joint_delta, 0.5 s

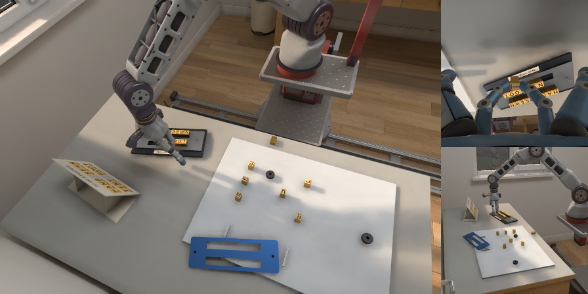R joints 29 43 88 0 50 67, 840 -306 86, 0 0 -100, -10 -99 0, 126, tips 18 -98 131, 18 104 128, -18 15 149, -18 -14 149. Torso joints 386. Camera 1184 108 758, -50 -29 -82, -39 92 -8

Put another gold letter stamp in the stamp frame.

R567520461497517922500i500500501m500488496r500512496
